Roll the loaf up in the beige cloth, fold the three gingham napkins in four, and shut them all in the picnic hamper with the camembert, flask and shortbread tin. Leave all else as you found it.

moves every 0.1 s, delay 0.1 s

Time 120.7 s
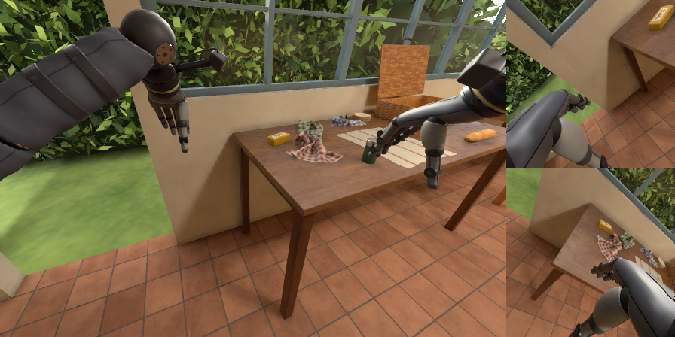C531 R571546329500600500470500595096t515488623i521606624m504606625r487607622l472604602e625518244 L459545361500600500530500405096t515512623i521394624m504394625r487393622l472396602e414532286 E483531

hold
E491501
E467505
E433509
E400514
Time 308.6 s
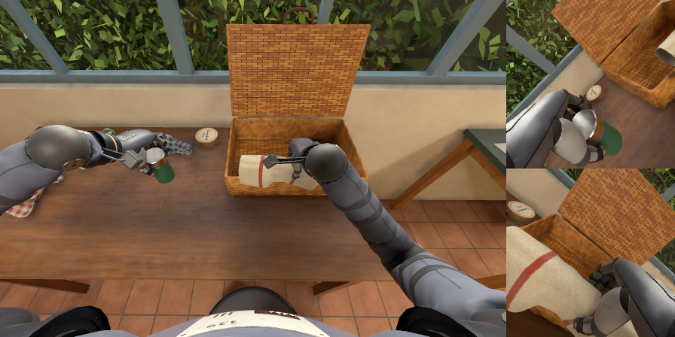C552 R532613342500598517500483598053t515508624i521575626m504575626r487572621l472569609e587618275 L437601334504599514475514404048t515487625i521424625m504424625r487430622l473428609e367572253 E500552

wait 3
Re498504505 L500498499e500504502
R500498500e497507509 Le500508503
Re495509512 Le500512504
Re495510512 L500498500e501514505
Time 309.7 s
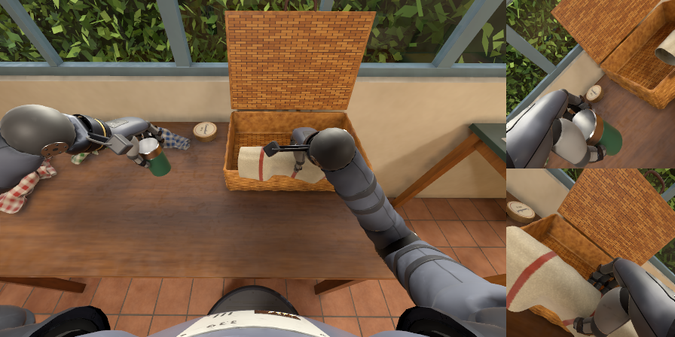C552 R532604342500598518500482598053t515508624i521575626m504575626r487572621l472569609e584616283 L437592334504599514475514404048t515487625i521424625m504424625r487430622l473428609e368572257 E500552

Re494509513 Le502516508
Re495508512 L500499499t501481497i500509499m500507498e502514508
Re496506510 Le502511506
R500500499
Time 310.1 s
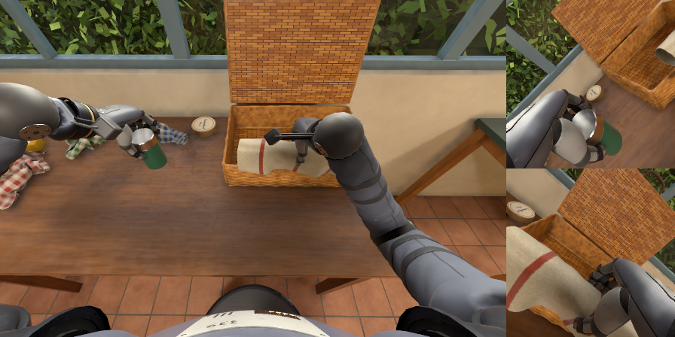C552 R531596342500598518500482598053t515508624i521575626m504575626r487572621l472569609e582611288 L437583334504599514475514404048t515487625i521424625m504424625r487430622l473428609e368570260 E500552

R500500500e499502503 L500499500e501504503
R501500499e500502501
hold
hold
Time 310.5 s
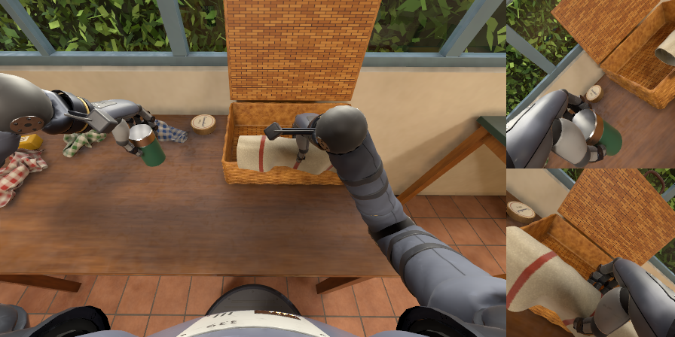C552 R532593342500598518500482598053t515508624i521575626m504575626r487572621l472569609e581610290 L437581334504599514475514404048t515486625i521424626m503424625r487430622l473428609e369570261 E500552

hold
L501499499
hold
R501499501
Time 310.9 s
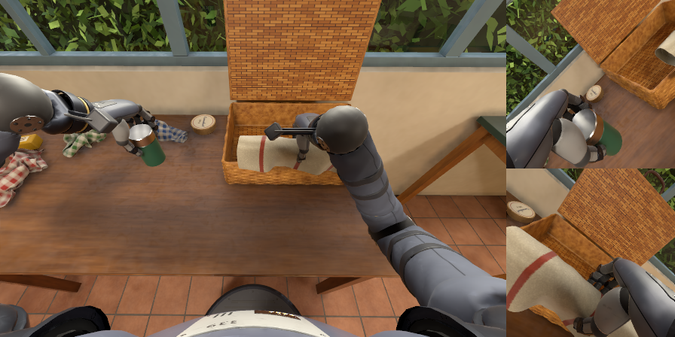C552 R532593342500598518500482598053t515508624i521575626m504575626r487572621l472569609e581610290 L437581334504599514475514404048t515486625i521424626m503424625r487430622l473428609e369570261 E500552

R503499503
R507498509
R513496516
R518495522 L500499500
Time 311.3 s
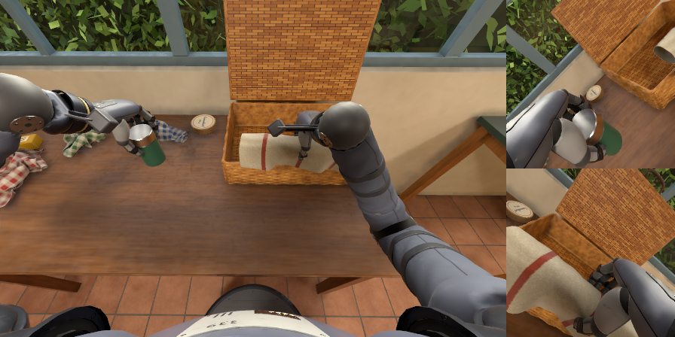C552 R534593345500598517500483598053t515508624i521575626m504575626r487572621l472569609e582610290 L437581334504599514475514404048t515486625i521424626m503424625r487430622l473428609e369570261 E500552

R520495524501501500500
R521495525
R521494526
R519495527501500500500
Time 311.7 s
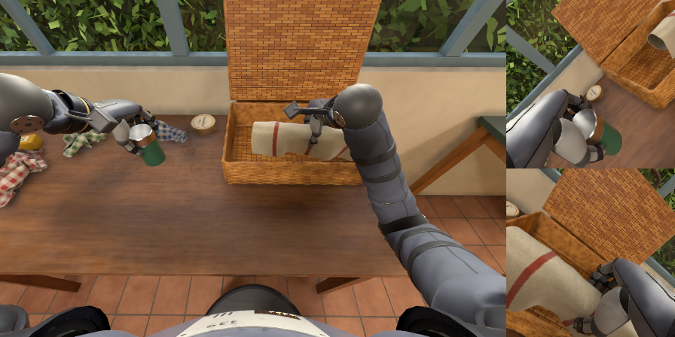C552 R542591355500598518500482598053t515508624i521575626m504575626r487572621l472569609e586607291 L437581334504599514475514404048t515486625i521424626m503424625r487430622l473428609e369570261 E500552

R516498528 L500499499
R512500530502500500500
R508503531
R506505532
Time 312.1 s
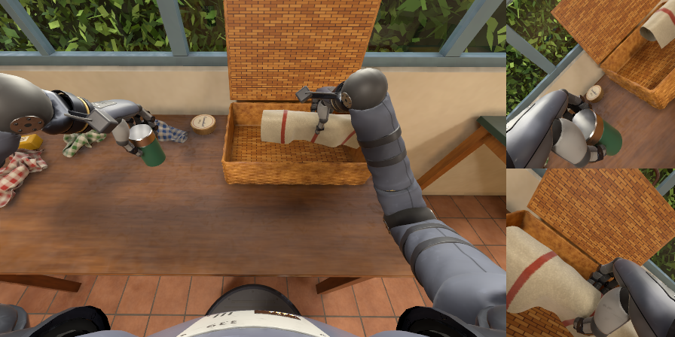C552 R548591368500598519500481598052t515508624i521575626m504575626r487572621l472569609e588604293 L437581334504599514475514404048t515486625i521424626m503424625r487430622l473428609e369570261 E500552

R505505532
R504505532
R504505532502501500500
R504505532
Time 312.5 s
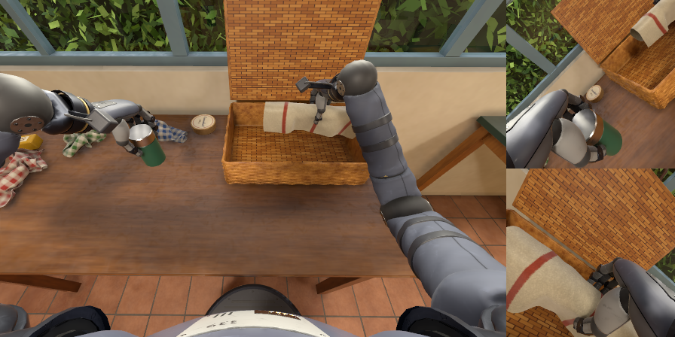C552 R550593382500598519500481598052t515508624i521575626m504575626r487572621l472569609e586601296 L437581334504599514475514404048t515486625i521424626m503424625r487430622l473428609e369570261 E500552

R505505532
R504507530
R503509525
R502512520
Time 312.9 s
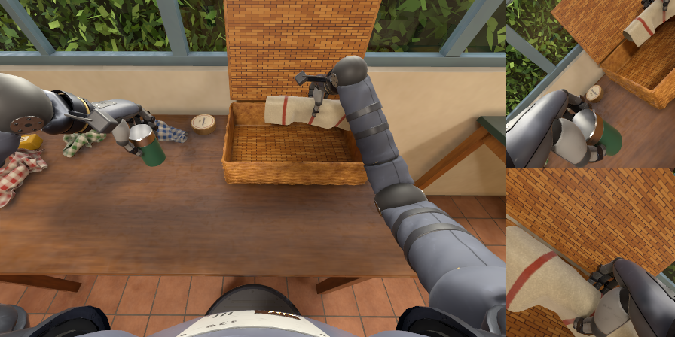C552 R552596395501598520501480598052t515508624i521575626m504575626r487572621l472569609e583597301 L437581334504599514475514404048t515486625i521424626m503424625r487430622l473428609e369570261 E500552

R501515516
R500516514 Li499510498m501507499
R500517513
R500517513
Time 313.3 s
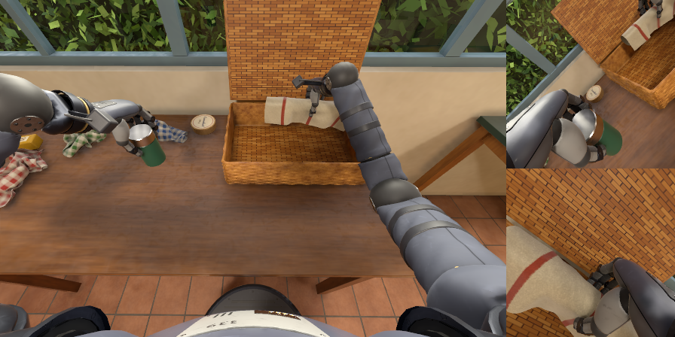C552 R552603403500598520501480598052t515508624i521575626m504575626r487572621l472569609e580596302 L437581334504599514475514404048t515486625i521424625m504424625r487430622l473428609e369570261 E500552

R500517513
R500516513
R500516512
R501516509
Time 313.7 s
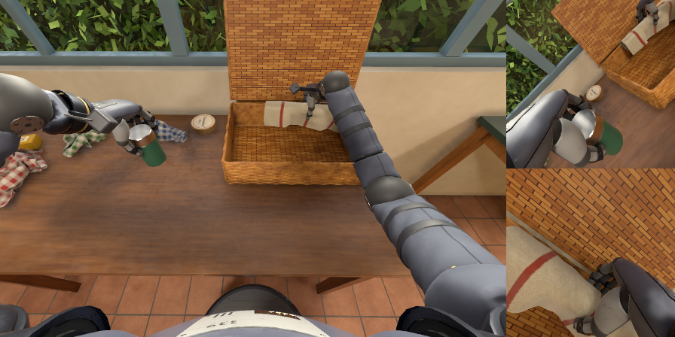C552 R552611409501598520501480598052t515508624i521575626m504575626r487572621l472569609e577595303 L437581334504599514475514404048t515486625i521424625m504424625r487430622l473428609e369570261 E500552

R501517505
R500516501
R500514500
R500510500
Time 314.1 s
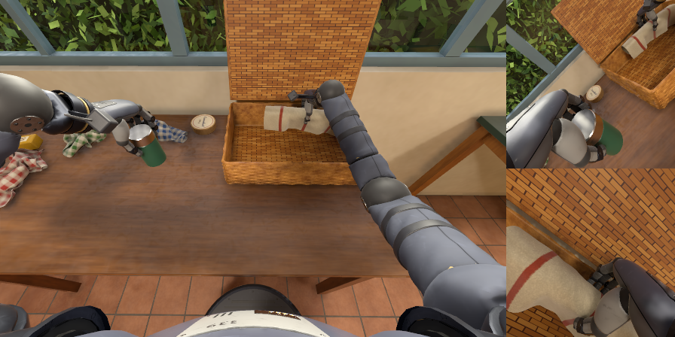C552 R552619411500598520501480598052t515508624i521575626m504575626r487572621l472569609e575596303 L437581334504599514475514404048t515486625i521424625m504424625r487430622l473428609e369570261 E500552

R500505500
R500502499
hold
hold
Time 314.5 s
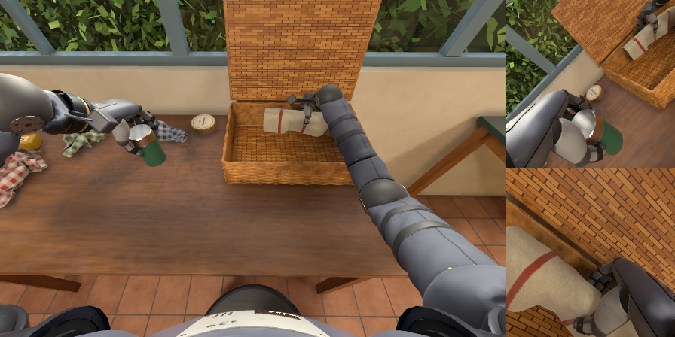C552 R552621411500598520501480598052t515508624i521575626m504575626r487572621l472569609e575597303 L437581334504599514475514404048t515486625i521424625m504424625r487430622l473428609e369570261 E500552

hold
hold
hold
R501498499
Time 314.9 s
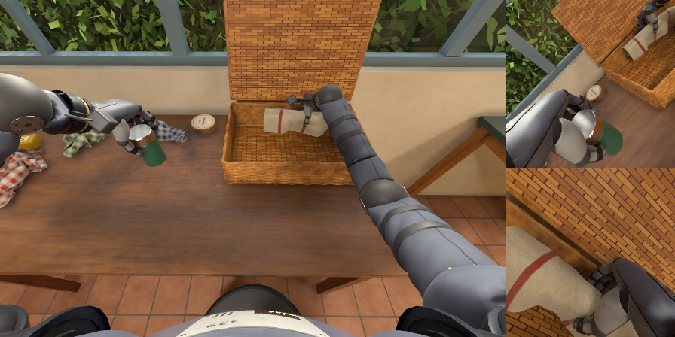C552 R552621411501598521501479598052t515508624i521575626m504575626r487572621l472569609e575597303 L437581334504599514475514404048t515486625i521424625m504424625r487430622l473428609e369570261 E500552

hold
hold
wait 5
R500501500
R500504500501499500500
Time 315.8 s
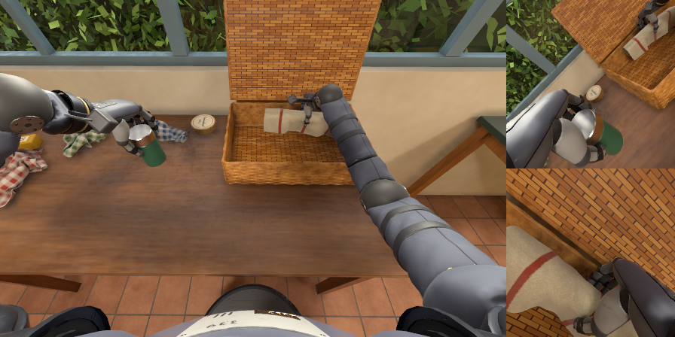C552 R553621411501598521501479598052t515508624i521575626m504575626r487572621l472569609e575597303 L437581334504599514475514404048t515486625i521424625m504424625r487430622l473428609e369570261 E500552

R500507501502499500500
R500509501502500500500
R500510501502500500500
R500509501502500500500
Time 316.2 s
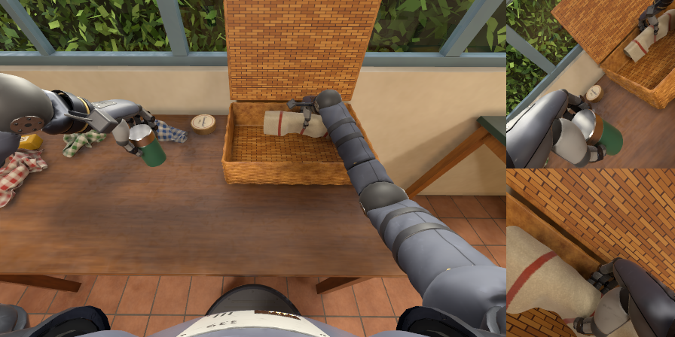C552 R553625412500597523501477597052t515508624i521575626m504575626r487572621l472569609e575598302 L437581334504599514475514404048t515486625i521424625m504424625r487430622l473428609e369570261 E500552

R500508499
R500507496501500500500
R500506494
R501505493501500500500
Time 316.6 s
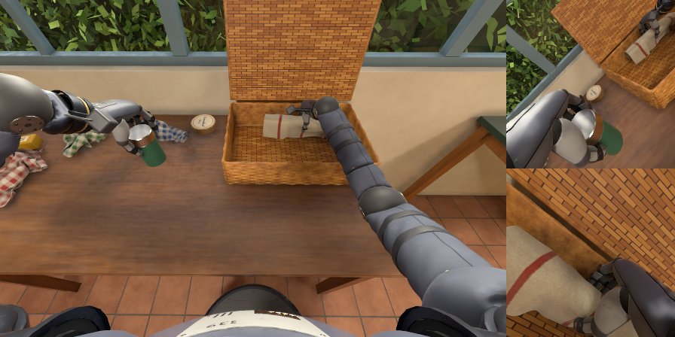C552 R553629411500597524500476597052t515508624i521575626m504575626r487572621l472569609e575601300 L437581334504599514475514404048t515486625i521424625m504424625r487430622l473428609e369570261 E500552

R500505492
R500505492501500500500
R500504493
R500504493
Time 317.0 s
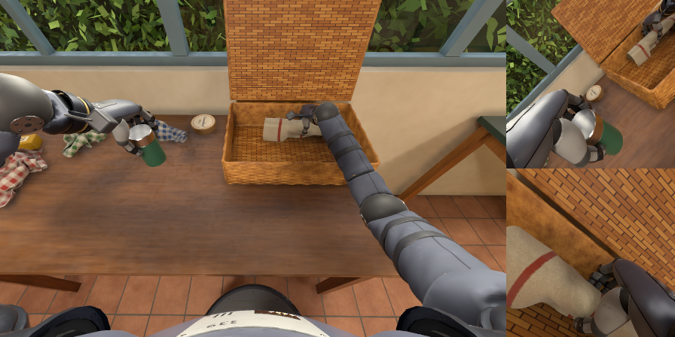C552 R553631409500597525500475597052t515508624i521575626m504575626r487572621l472569609e576604297 L437581334504599514475514404048t515486625i521424625m504424625r487430622l473428609e369570261 E500552

R500503492
R500503491
R501503491
R500503491e507504494
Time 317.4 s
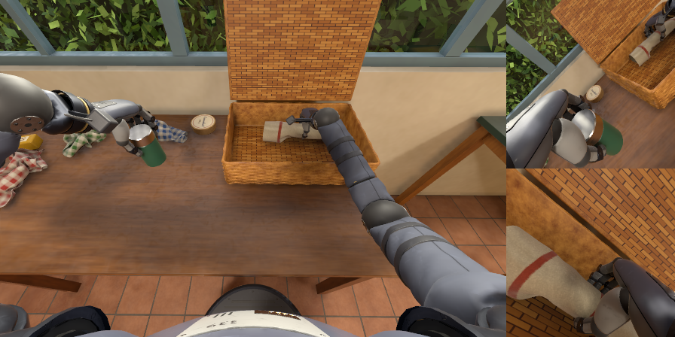C552 R552633405500597526501474597052t515508624i521575626m504575626r487572621l472569609e578607294 L437581334504599514475514404048t515486625i521424625m504424625r487430622l473428609e369570261 E500552

R500503491
R500502492
R500503493
R500503494499500500500
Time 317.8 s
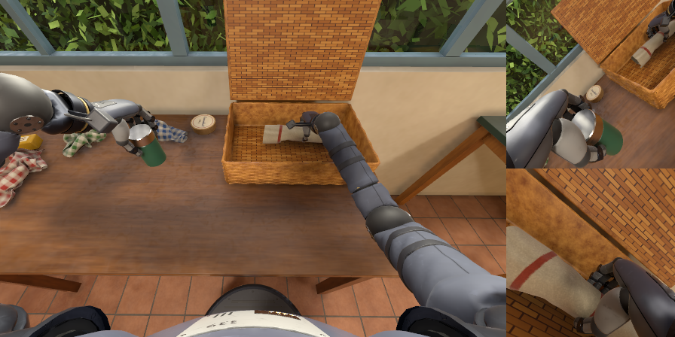C552 R553634402500597526501474597052t515508624i521575626m504575626r487572621l472569609e580608292 L437581334504599514475514404048t515486625i521424625m504424625r487430622l473428609e369570261 E500552

R500504496498500500500
R500504498498500500500
R500503499498500500500
R501502499
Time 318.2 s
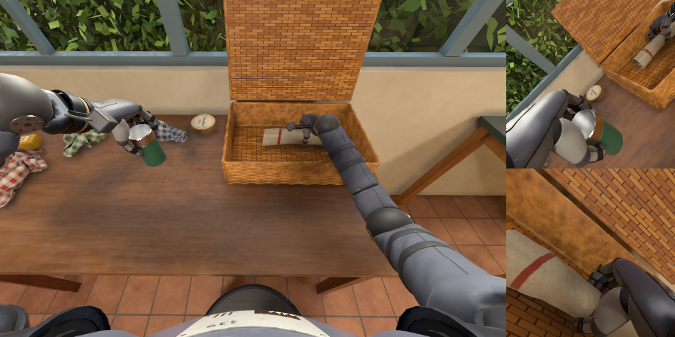C552 R553636400501597523501477597052t515508624i521575626m504575626r487572621l472569609e580609291 L437581334504599514475514404048t515486625i521424625m504424625r487430622l473428609e369570261 E500552

hold
R501501499
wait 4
Ri500487498r500499500
Rt501514499i500494499m500499499r500504501l500506501
Rt500501501i500509501m500511500r500515501l500515500
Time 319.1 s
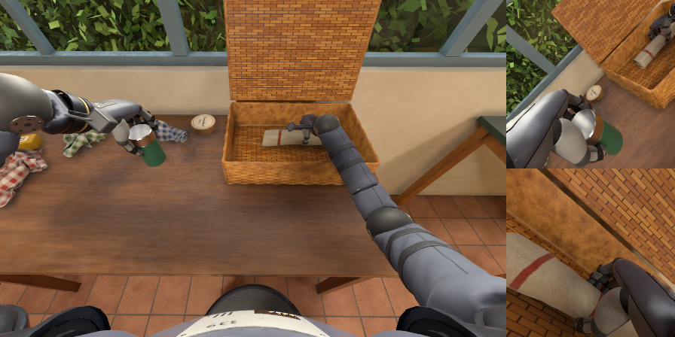C552 R553636400501597523500477597052t515508624i521575626m504575626r487572621l472569609e580609291 L437581334504599514475514404048t515486625i521424625m504424625r487430622l473428609e369570261 E500552

Rt500490500i500520500m500519500r500517501l499523498
Rt500487500i500520499m501519499r500517500l500521496
Rr500512499l501512496
R499500500i500504499l501505498
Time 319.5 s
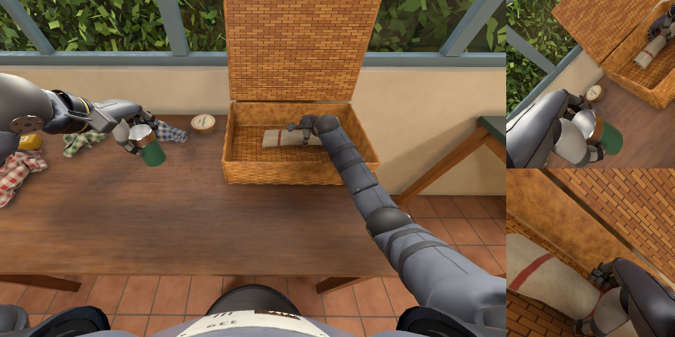C552 R553637400501597523501477597077t515501625i521593626m504593626r487590622l471592608e580609291 L437581334504599514475514404048t515486625i521424625m504424625r487430622l473428609e369570261 E500552

Rt500499500m500501500
hold
Rt500501500
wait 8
R500498499
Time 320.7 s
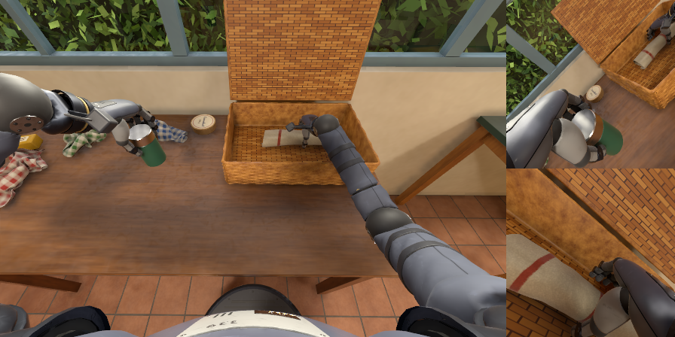C552 R552637400501597523501477597085t515497624i521597625m504597625r487597621l472597606e580609291 L437581334504599514475514404048t515486625i521424625m504424625r487430622l473428609e369570261 E500552

R501495499
R501490499
R501485499
R500482499
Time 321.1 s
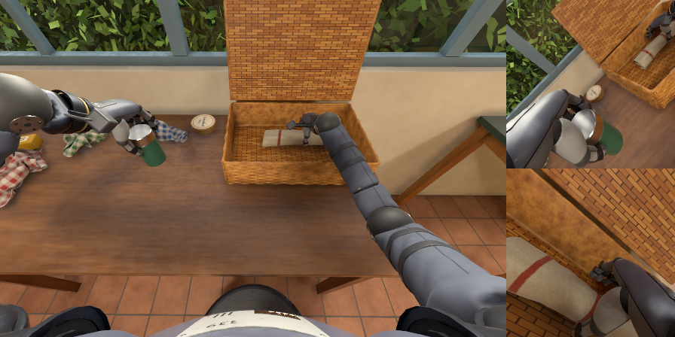C552 R553634400501597523501477597085t515497624i521597625m504597625r487597621l472597606e580609291 L437581334504599514475514404048t515486625i521424625m504424625r487430622l473428609e369570261 E500552

R500481498
R500480498
R500479498
R501477496
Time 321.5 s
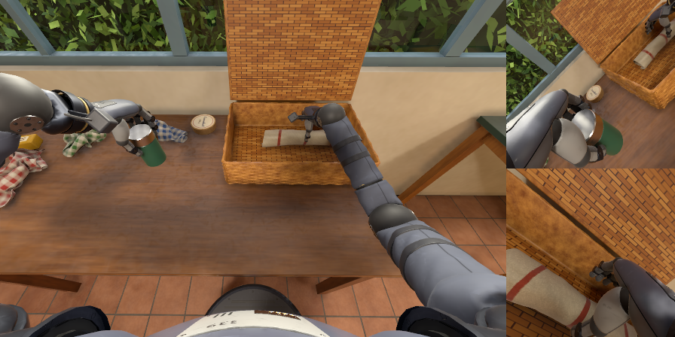C552 R553626399501597523501477597085t515497624i521597625m504597625r487597621l472597606e581607293 L437581334504599514475514404048t515486625i521424625m504424625r487430622l473428609e369570261 E500552

R503474494
R506470490499500500500
R507467487
R509465486499500501500
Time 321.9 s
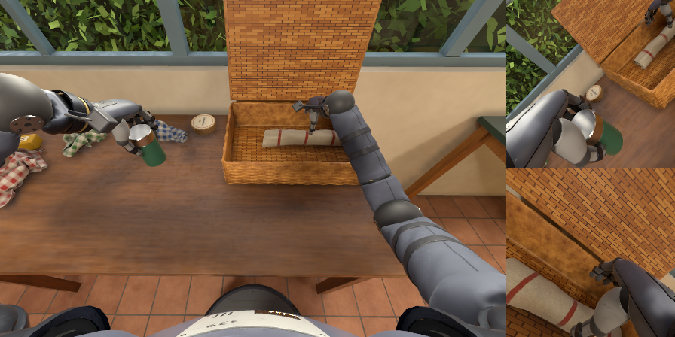C552 R554614396501597522501478597085t515497624i521597625m504597625r487597621l472597606e584605294 L437581334504599514475514404048t515486625i521424625m504424625r487430622l473428609e369570261 E500552

R509466485
R509471482499500500500
R510477477498499500500
R513485471
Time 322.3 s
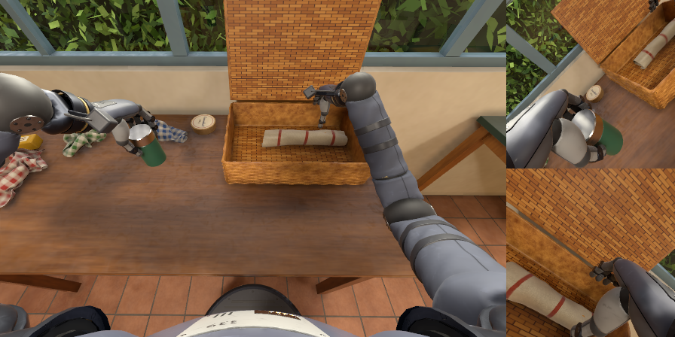C552 R558600389500598521501479598085t515497624i521597625m504597625r487597621l472597606e588602294 L437581334504599514475514404048t515486625i521424625m504424625r487430622l473428609e369570261 E500552

R514494466499498500500
R515498464499498500500
R514498464499498500500
R513499464498498500500
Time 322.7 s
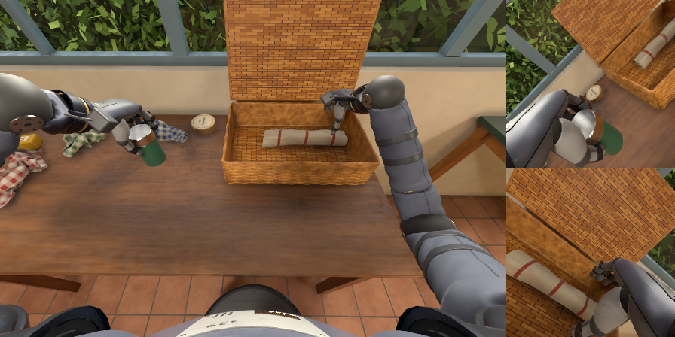C552 R564597374500598521498479598085t515497624i521597625m504597625r487597621l472597606e596604287 L437581334504599514475514404048t515486625i521424625m504424625r487430622l473428609e369570261 E500552

R514499464498498500500e522502476
R515499464499498500500
R515498463499498500500
R514499463498498500500
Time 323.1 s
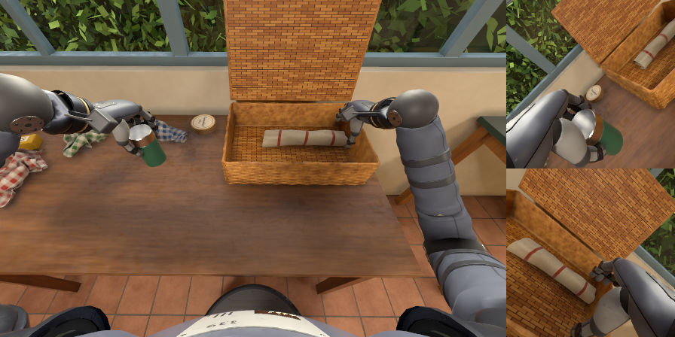C552 R570597359499598519495480598085t515497624i521597625m504597625r487597621l472597606e605606277 L437581334504599514475514404048t515486625i521424625m504424625r487430622l473428609e369570261 E500552

R514499464
R513499466499498500500
R512498470499498500500
R508499480
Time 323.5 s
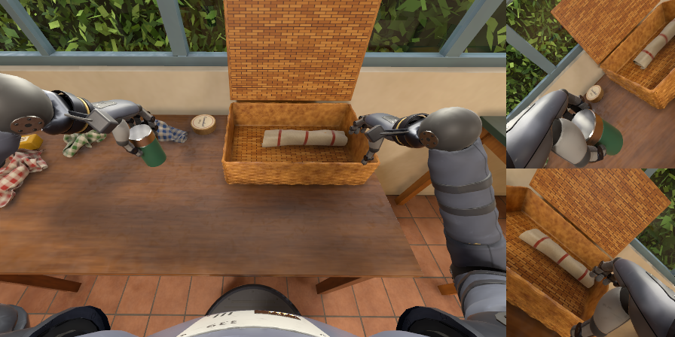C552 R576596344499598518493482598085t515497624i521597625m504597625r487597621l472597606e613607264 L437581334504599514475514404048t515486625i521424625m504424625r487430622l473428609e369570261 E500552

R504500490
R501500496
hold
R501500500
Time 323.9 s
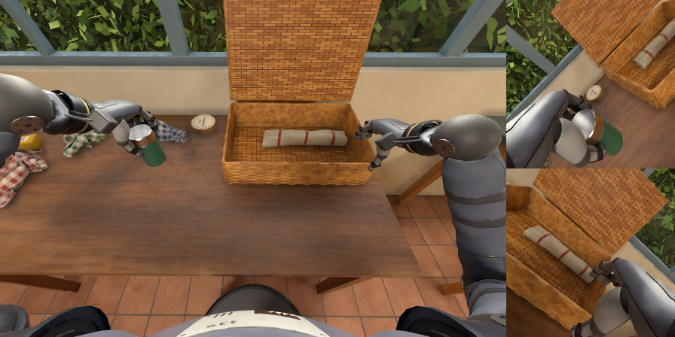C552 R577596340499598518492482598085t515497624i521597625m504597625r487597621l472597606e615607259 L437581334504599514475514404048t515486625i521424625m504424625r487430622l473428609e369570261 E500552

hold
hold
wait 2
R499500500
hold
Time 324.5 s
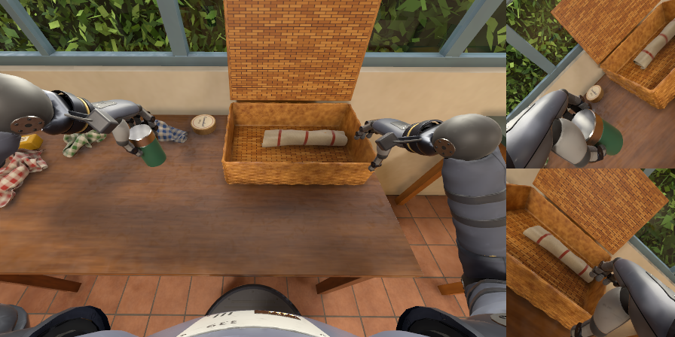C552 R578596340499598518492482598085t515497624i521597625m504597625r487597621l472597606e615606259 L437581334504599514475514404048t515486625i521424625m504424625r487430622l473428609e369570261 E500552

hold
hold
L502499502
L505499505
L512500513
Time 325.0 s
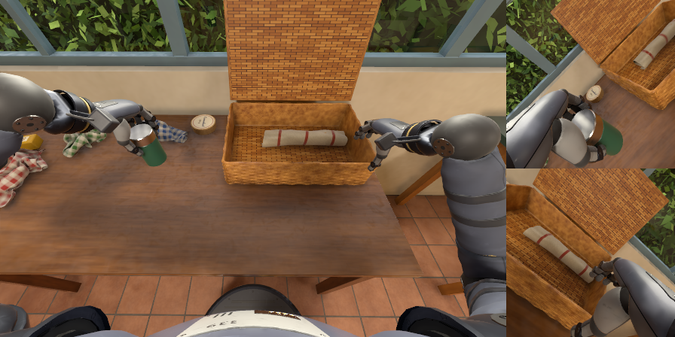C552 R577596340499598518492482598085t515497624i521597625m504597625r487597621l472597606e615607260 L437581335504599514475514404048t515487625i521424625m504424625r487430622l473428609e369570262 E500552

L520500521500501500500
L526501527500502500500
L528501529
L528501528500501500500
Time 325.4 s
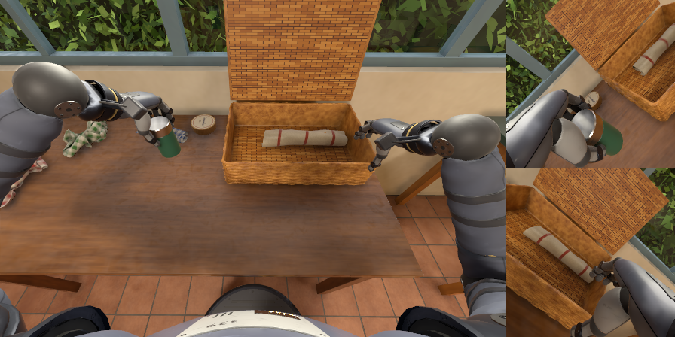C552 R577596340499598518492482598085t515497624i521597625m504597625r487597621l472597606e615607259 L446582344504599513473514405048t515486625i521424625m504424625r487430622l473428609e376576274 E500552

L527500528
L527500528501501500500
L528501529501502500500
L528501529
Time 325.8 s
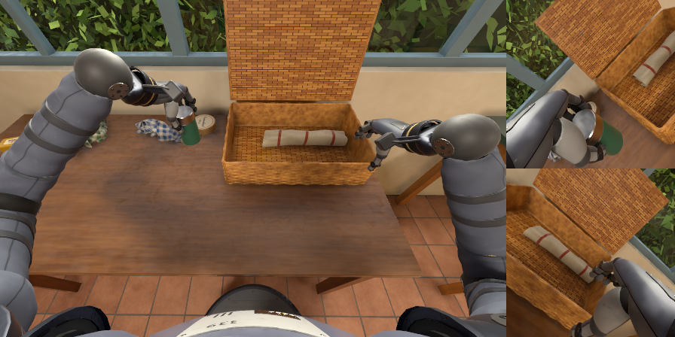C552 R577596340499598518492482598085t515497624i521597625m504597625r487597621l472597606e615607260 L458583357504599513472514405048t515486625i521424625m504424625r487430622l473428609e389579289 E500552

L528500529501501500500
L528500529501502500500
L527501529
L525502530
